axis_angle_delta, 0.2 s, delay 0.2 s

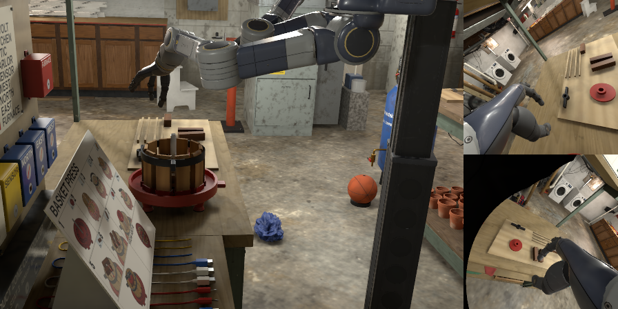R 372 -299 351, 0 0 -100, 100 1 0, 68, tips 15 27 124, 21 76 125, 4 145 110, -15 129 112, -32 113 96. L 627 -27 249, 10 -9 -99, -81 58 -13, 73, tips 15 -23 125, 21 -76 125, 4 -145 110, -15 -129 111, -32 -113 97. Base. Camera 126 1398 621, 17 -93 -34, -98 -19 4

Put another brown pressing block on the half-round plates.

right position: -0.1 -0.1 0.0; rotation: 0.96 -0.28 0.08 0.1; gripper: 6.8; thumb: 0.0 0.0 0.0; middle: 0.0 0.0 0.0; ring: 0.0 0.0 0.0; little: 0.0 0.1 -0.1
left position: 0.0 -0.1 0.0; rotation: 0.86 -0.07 0.51 0.1; gripper: 7.3; thumb: 0.0 0.0 0.0; index: 0.0 -0.1 0.0; middle: 0.0 0.0 0.0; ring: 0.0 0.0 0.0; little: 0.0 0.0 0.0
base: 4.4 -5.9 -12.9
